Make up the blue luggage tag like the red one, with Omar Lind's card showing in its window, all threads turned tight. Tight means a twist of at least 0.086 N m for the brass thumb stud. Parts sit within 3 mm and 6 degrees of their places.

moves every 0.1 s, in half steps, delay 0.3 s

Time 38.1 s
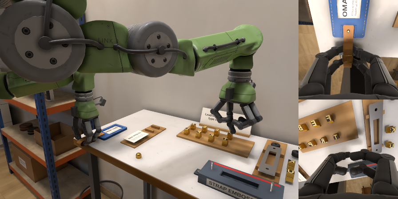C515 R563562384500600500561500421000t500501647i518511609m482511608r482489609e497502343 L443581408497600501579503439008t518511645i518487646m482487646r482513645e373523381

Li500490501
Lt500505500i500496500m500496500
Lt500503500
hold
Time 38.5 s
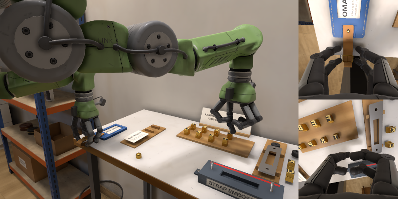C515 R563562384500600500561500421000t500501647i518511609m482511608r482489609e497502343 L443581408498600501579503439037t518526647i518473647m482474647r482526647e373523381

hold
L499480499t500504500i500497500m500497500r500503500
L500462497500496500500t500509500i500493500m500493500r500507500e506502503
L509452495500478500500t500506500
L516452491501458499500t500502500
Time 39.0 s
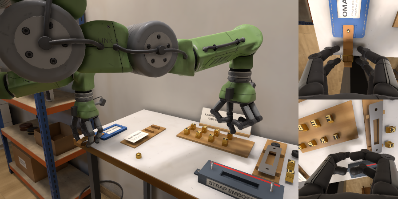C515 R563562384500600500561500421000t500501647i518511609m482511608r482489609e497502343 L443580408497600501579503439043t518530647i518471647m482472647r482529647e373523381

L526458487503440500500
L533470483501426499500
L541480482501420499500m500499500
L542490481500422500500
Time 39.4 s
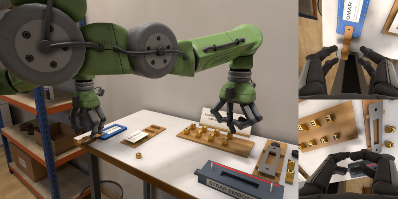C515 R563562384500600500561500421000t500501647i518511609m482511608r482489609e497502343 L446571407498600502590502457055t518536647i518465647m482465647r482535647e374522382

L544494480500422500500
L544498480501420499500e540504512
L545500478500420497500e536496510
L545498478500422497500e538498509
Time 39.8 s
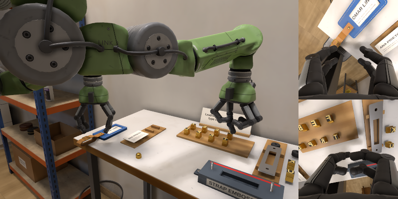C515 R563562384500600500561500421000t500501647i518511609m482511608r482489609e497502343 L453567404497600501600502505055t518536647i518465647m482465647r482535647e382525386

L545500478500422497500e541502506
L545500478501420499500e542502505
L545498478501420499500e542502505
L544498480500420497500e542506502
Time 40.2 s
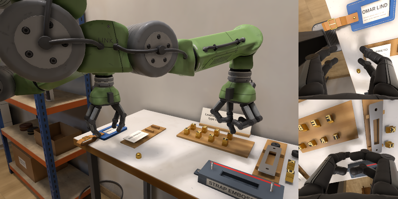C515 R563562384500600500561500421000t500501647i518511609m482511608r482489609e497502343 L463567399498600501581502559055t518536647i518465647m482464647r482535647e391525389

L544498480500420497500e542504502
L545498478500420497500
L545498478500420497500e545502499
L544502480500422497500
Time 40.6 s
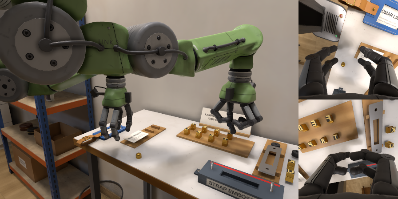C515 R563562384500600500561500421000t500501647i518511609m482511608r482489609e497502343 L474567394498600500528500596055t518536647i518465647m482464647r482535647e400525389

L542508481500422497500
L538514482499420499500
L533518483499426499500
L527520489500434497500
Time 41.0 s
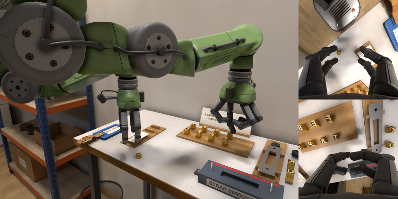C515 R563562384500600500561500421000t500501647i518511609m482511608r482489609e497502343 L483567391499600500478499597055t518536647i518465647m482464647r482535647e410526389

L519518491500450497500
L510512493499466499500e509502498
L503504497500484500500
L499500499
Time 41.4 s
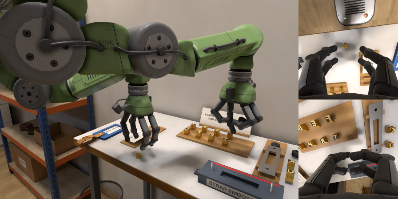C515 R563562384500600500561500421000t500501647i518511609m482511608r482489609e497502343 L491571387499600500431500572055t518536647i518465647m482464647r482535647e417531389

hold
hold
L499514501500500497500t500497500i500503500m500503500r500497500
L500530503t500495500i500505500m500505500r500495500
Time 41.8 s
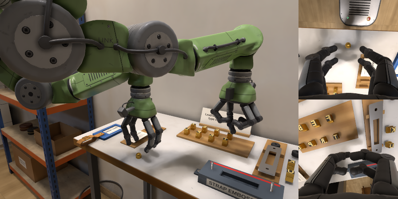C515 R563562384500600500561500421000t500501647i518511609m482511608r482489609e497502343 L493573386499600500420500561055t518536647i518465647m482464647r482535647e419531388

L500534503t500495500i500505500r500495500
L500530500t500495500i500505500m500505500r500494500
L499518499t500495500i500505500m500505500r500494500
Lt500495500i500505500m500505500r500494500
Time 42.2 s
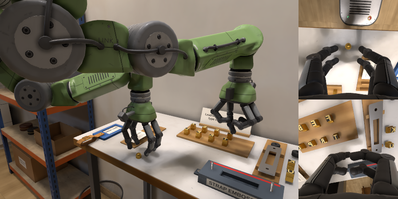C515 R563562384500600500561500421000t500501647i518511609m482511608r482489609e497502343 L493577387500600500420500561049t518532647i518468647m482468647r482532647e418532388

Lt500495500i500505500m500505500r500494500
Lt500495500i500505500m500505500r500494500
Lt500495500i500505500m500505500r500494500
Lt500495500i500505500m500505500r500494500
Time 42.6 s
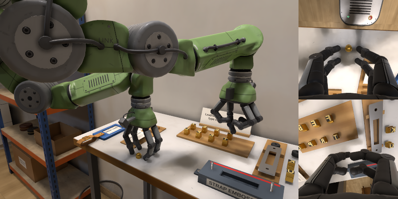C515 R563562384500600500561500421000t500501647i518511609m482511608r482489609e497502343 L493580387500600500420500560038t518527647i518473647m482472647r482526647e418534388

Lt500495500i500505500m500505500r500494500
Lt500495500i500505500m500505500r500494500
Lt500495500i500505500m500505500r500494500
Lt500495500i500505500m500505500r500494500
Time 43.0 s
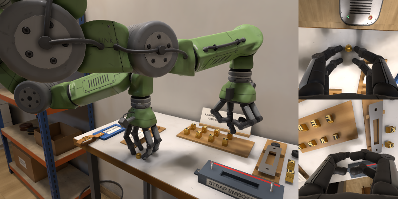C515 R563562384500600500561500421000t500501647i518511609m482511608r482489609e497502343 L493580387500600500420501561024t518520647i518479647m482479647r482518647e417534388

Lt500495500i500505500m500505500r500494500
Lt500500499i500501500m500505500r500494500
Lt500501499m500505500r500494499
Lm500505500
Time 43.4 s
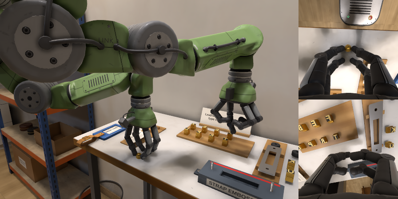C515 R563562384500600500561500421000t500501647i518511609m482511608r482489609e497502343 L493580387500600500420501561015t518514647i518484647m482485647r482511647e417534388

Lm500505500
Li500500499m500505500
Lt500498500i500504499m500503499r500498499
Lt500494498i500511496m500508496r500491496
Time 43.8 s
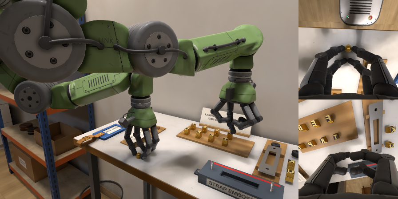C515 R563562384500600500561500421000t500501647i518511609m482511608r482489609e497502343 L493580387500600500420500561016t518516647i518484647m482490647r482506647e417534388

Lt500490496i500517494m500514493r500485493
Lt500488495i500517493m500515492r500483492
Lt500488495m500516492
Lr500484492
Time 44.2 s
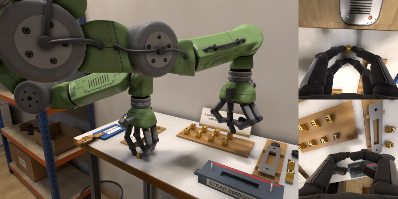C515 R563562384500600500561500421000t500501647i518511609m482511608r482489609e497502343 L493580387500600500420500561013t518515647i518486646m482493646r482505646e417534388

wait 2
R484500509500500503500 L496480501500498500500
R466502520498500504500e494516505 L493462504500492500500
R443506532497500508500e488530511 L475454517500470500500
R425508546495500512500e486532515 L457456533500448500500
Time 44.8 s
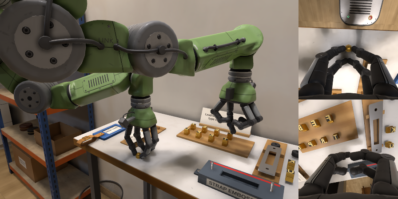C515 R563562384500600500561500421000t500501647i518511609m482511608r482489609e497502343 L493580387500600500420500561012t518514646i518486646m482493646r482504646e417534388

R412508555493500517500e488518519 L440468546500432500500
R403510560493500517500 L429482553500424500500
R401512560493500517500 L425494557500420500500
R401512560493500517500 L423500558501420501500
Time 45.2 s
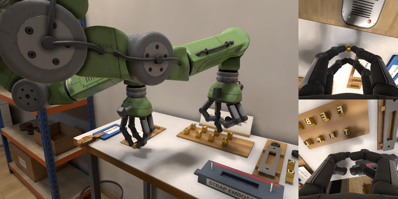C515 R552563390494600497561502421000t500501647i518511609m482511608r482489609e495506345 L489572390501600500410501543012t518514646i518486646m482493646r482504646e414532389

R402512562493500519500 L422502560501420501500
R402512562493500519500 L423500558501420501500
R402512562495500518500 L423502558500420503500
R401512560495500518500 L425504557500422503500
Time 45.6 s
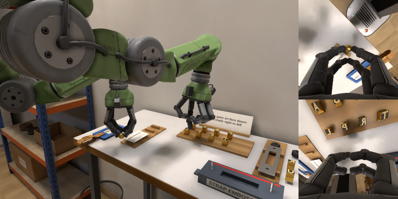C515 R534566401484598493561504421000t500501647i518511609m482511608r482489609e492508350 L476570401502600500400502495012t518514646i518486646m482493646r482504646e402534390

R402512559495500518500 L429508550501426501500
R402512562495502518500 L440512544501434501500
R402512562495502518500 L456516532501450501500
R403512560493500519500 L472516520501466501500
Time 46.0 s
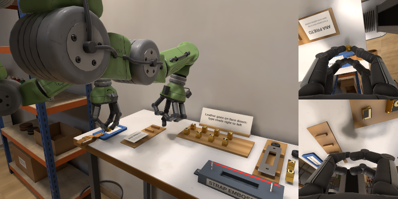C515 R511569416470594487561508421000t500501647i518511609m482511608r482489609e490509358 L458570415501600500423501436012t518514646i518486646m482493646r482504646e391535388

R403512560495500518500 L487510509501484501500
R408514559495502518500
R419518551495502515500
R437524541498502513500
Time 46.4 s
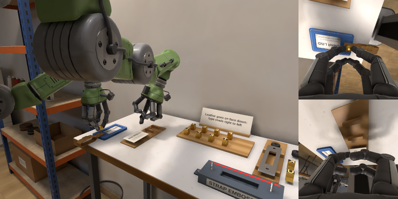C515 R490571429458589481559511420000t500501647i518511609m482511608r482489609e488511369 L448573422500600500452501412012t518514646i518486646m482493646r482504646e387538384

R462528524500502508500 L500500497
R484528509
R497526503
R500520500503500500500
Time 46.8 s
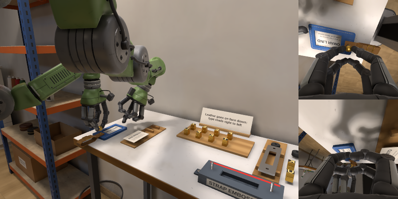C515 R472576440449583477558513419000t500501647i518511609m482511608r482489609e486512380 L448573422500600501454501411012t518514646i518486646m482493646r482504646e387538384

R500518497t501498501
R502518496t501497502
Rt501496502
Rt501495503
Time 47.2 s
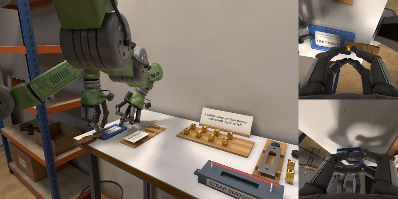C515 R470579442447582478557515419000t500503645i518511609m482511608r482489609e485512382 L448573422500600501454501411012t518514646i518486646m482493646r482504646e387538384

Rt501494503
Rt501493504
hold
Rt501492504 L503500500
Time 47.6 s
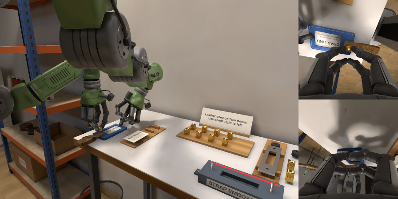C515 R469579442446581478557515419000t500503645i518511609m482511608r482489609e486512383 L448573422500600501454501411012t518514646i518486646m482493646r482504646e387538384

hold
Rt502491504
hold
Rt502490505
Rt502490505 L500504503500498500500
Rt502489505 L500512503499498499500
L500516503
Rt502489506 L500514503
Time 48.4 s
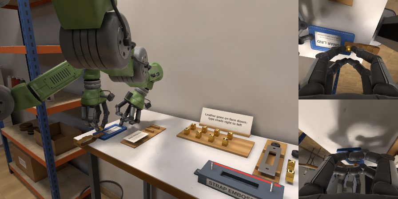C515 R469579441446581478557515419000t500502645i518511609m482511608r482489609e486512383 L448573422500600501454501411012t518514646i518486646m482493646r482504646e387538384

Rt502488506 L500510503
Rt503488506 L500508503
L501506501
Rt503487506 L500504500
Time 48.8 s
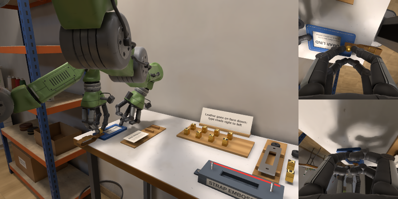C515 R470579441446581478557515419000t500502645i518511609m482511608r482489609e486512383 L448576422500600500455501411012t518514646i518486646m482493646r482504646e387540384

Lt500487495i500515495
hold
Rt504486506
L501502504499518501500
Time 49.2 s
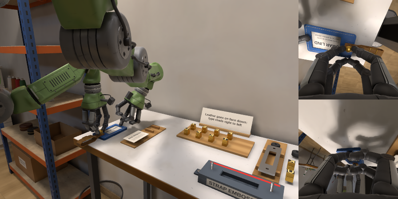C515 R470579441446581478557515419000t500502646i518511609m482511608r482489609e486512383 L448577422501600500455501411012t518514646i518486646m482493646r482504646e387540384

L505502509499550501500
Rt504486507e499510496 L508502512500584500500e507486505
L514502512501608501500
Rt504486507 L517502509501618501500
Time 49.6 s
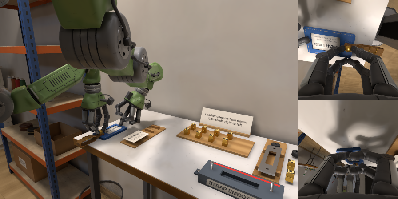C515 R470579441447581478557515419000t500501646i518511609m482511608r482489609e486512383 L448577422501600500451500413012t518514646i518486647m482493646r482504646e387540384

Rt504485507 L517502507501622501500
L518502502500622500500
L518502500500622500500
L517502495500622500500
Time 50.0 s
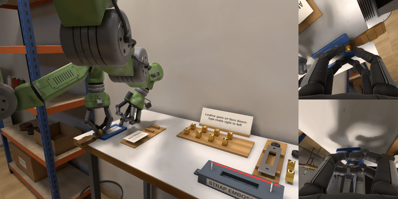C515 R470579441447581478557515419000t500501646i518511609m482511608r482489609e486513383 L451577424500600501403500477012t518514646i518486647m482493646r482504646e389537385

Rt505484507 L516502491501622501500
L512502486501622501500
Rt505484508 L508502485500622500500
L505502485500622500500
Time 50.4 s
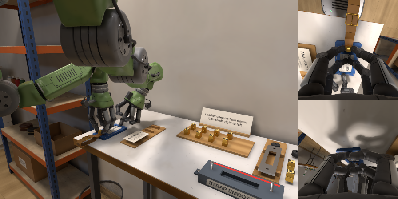C515 R470579441447581478557515419000t500501646i518511609m482511608r482489609e486513383 L455577424500600501421500562012t519514646i518486647m482493646r482504646e391535387

L501502483500620500500
Rt506483507 L495502483500622500500
L492502485500622500500
L489502488500614500500i500516493
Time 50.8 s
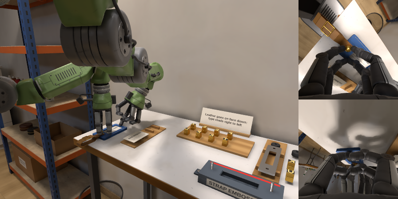C515 R470579441447581478557515419000t499501647i518511609m482511608r482489609e486513383 L457577420500600501498499600012t519514646i518486647m482493646r482504646e390533386

L488502489500600500500
L490502495501572499500
L496502498500534500500
L499502501500508500500
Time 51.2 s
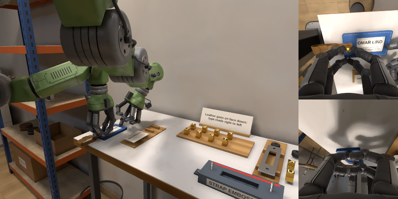C515 R470579441446581478557515419000t500500646i518511609m482511608r482489609e486513383 L456577417501600501567499574012t518514646i518486647m482493646r482504646e387530385

Rt506486507
hold
L499502501500502500500t500494497i500508497m500508496r500492496
Rt507487507 L499502501500508500500t500499500i500501500m500501500r500499500
L499502501500512500500t500501500i500499500m500499500r500501500
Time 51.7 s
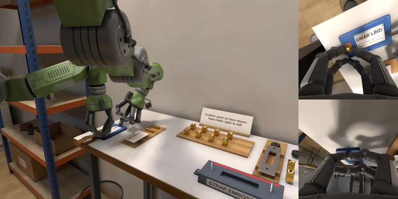C515 R470579441446581478557515419000t500499647i518511609m482511608r482489609e486513382 L454577416501600501587499549012t519514646i518486647m482493646r482504646e385528384

L497502500499512499500t500501500i500499500m500499500r500502500
Rt507487507 L501500501499490499500t500502500i500498500m500498500
Rt507488507 L505498506499456499500t500503500i500498500m500498500r500502500
L509496510500424500500t500508500i500493500m500489500r500512500
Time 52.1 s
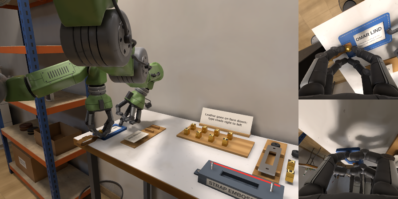C515 R470579441446581478557515419000t499499647i518511609m482511608r482489609e486513382 L454577416501600501590499544015t519515647i518484647m482492647r482505647e385528384

Rt508488506 L511496512499402499500t500505500i500495500r500514500
Rt508487506 L511496515499392499500t500501500i500498500
L505498517499390499500
L503498519499390499500
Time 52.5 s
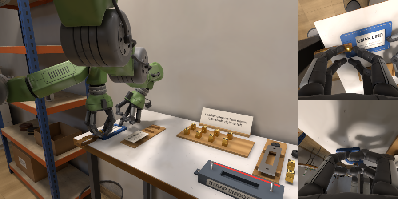C515 R470579442446582478557515419000t499500647i518511609m482511608r482489609e486513383 L455577417501600501574498567022t519520647i518481647m482488647r482509646e386529385

Rt508488507 L500500518499388499500
L498500518499388499500
Rt508489507 L493502517499390499500
L489502515499390499500
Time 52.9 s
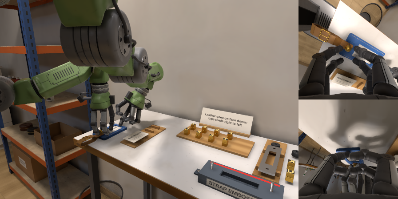C515 R470579441446581478557515419000t500499647i518511609m482511608r482489609e486513382 L456576420502600502514498599026t519521647i518479647m482480647r482520646e389532386

Rt508489506 L487500512499388499500
L485500511499388499500
L483502508499388499500
L484502503497390500500
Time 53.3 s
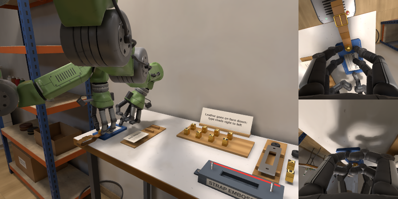C515 R470579442446581478557516419000t500500647i518511609m482511608r482489609e486513382 L455576424501600502430500572026t519521647i518479647m482480647r482520646e390535386

Rt508489506 L483500499497390500500
L485500498499390499500
Rt508490506 L485500495500388500500
L488500492499396499500
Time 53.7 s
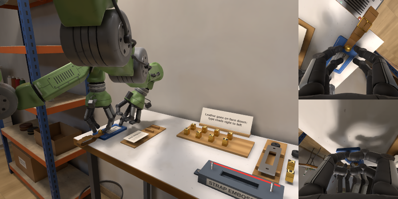C515 R470579442446581478557516419000t500499647i518511609m482511608r482489609e486513382 L452576425501600502400501498025t519521647i518479647m482480647r482520646e389537386

L491502490499410499500
L493502493500436500500
Rt508491506 L497500497500468500500
hold
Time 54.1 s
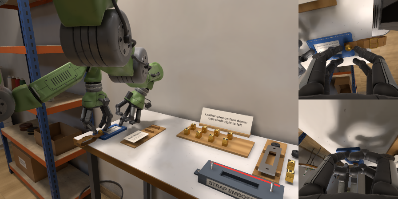C515 R470579441446581478557516419000t500499647i518511609m482511608r482489609e486513382 L449576423501600502431502427025t519521647i518479647m482480647r482520646e387539384

hold
hold
Rt508492506
L500502503
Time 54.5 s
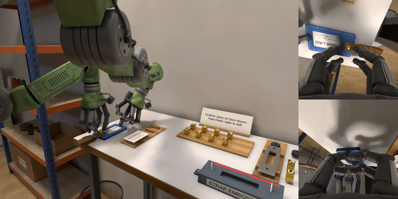C515 R470579441446581478557516419000t500499647i518511609m482511608r482489609e486513382 L448576422501600502456502410025t519521647i518479647m482480647r482520646e386540384

hold
hold
Rt509492506
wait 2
L501504501499500501500t500495500i500506500m500505500r500495500
L501506501496500501500
Lt500495500i500506499m500505500
Rt508491505 L501502501499506501500t500497499i500504498m500504498r500497499
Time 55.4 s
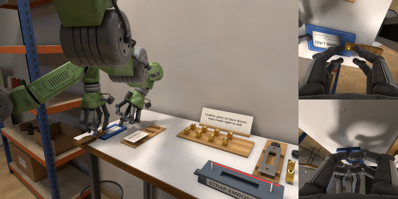C515 R470579442446581478557516419000t500500647i518511609m482511608r482489609e486513383 L448576422501600501455502411025t519520647i518479647m482480647r482520646e386540384

L504502504500534500500t500494497i500509496m500509496r500492497
L508500509500568500500t500490496i500515494m500513494r500487495
L511500512500596500500t500489496i500517494m500513495r500486495
L514500512500614500500i500517493
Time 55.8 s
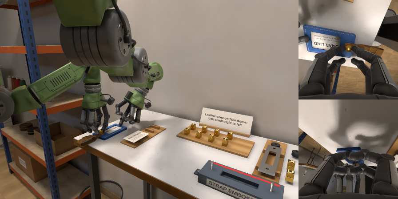C515 R469579442446581478557516419000t501500647i518511609m482511608r482489609e486513383 L448577423500600500451500413015t519515646i518485646m482486646r482515646e387540384

Rt507492506 L517500509500622500500
L517500504500622500500t500491496i500515494m500505498r500495498
L517500501500622500500t500492497i500513495m500503499r500497498
Rt507492505 L516500497500622500500t500493498i500512496m500502500r500498499
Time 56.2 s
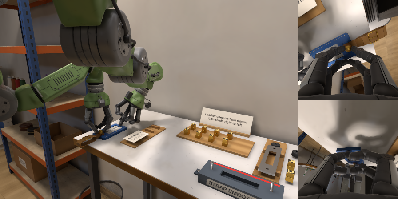C515 R469579442446581478557516419000t501500647i518511609m482511608r482489609e486513382 L451577425500600500406500466012t519514646i518486646m482494643r482506643e389539385

L513500494500622500500t500494498i500511496m500501500r500499499
L510500491500622500500t500495498i500510496m500501500r500499500
L509500486500622500500t500496498i500509497m500499500r500501500
Rt507493505 L505500485500622500500t500497499i500507498m500497501r500503501
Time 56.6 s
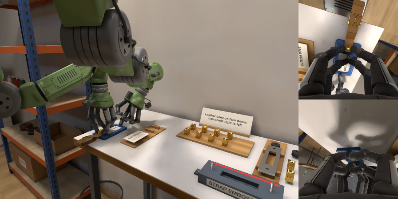C515 R470579442446581478557516419000t500500647i518511609m482511608r482489609e486513383 L454577424500600500415500552013t519514646i518485647m482494643r482507643e391537387

L501500483500622500500t500498499i500506498
L498500483500622500500t500497499i500507498
L494500484500622500500t500496498i500508497m500501500r500499500
L489500485500620500500t500494497i500509496m500502499r500498499
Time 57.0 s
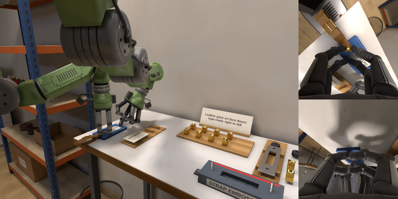C515 R470579442446581478557516419000t500500647i518511609m482511608r482489609e486513383 L456577421500600501487499599014t519514646i518485647m482492644r482509644e391534387

L489500488500608500500i500510496m500503499r500497499
Rt507494505 L490500492500588500500t500492498i500511497m500504499r500496499
L493500495500552500500t500490497i500514495m500506498r500494498
Lt500489496m500506497r500494497
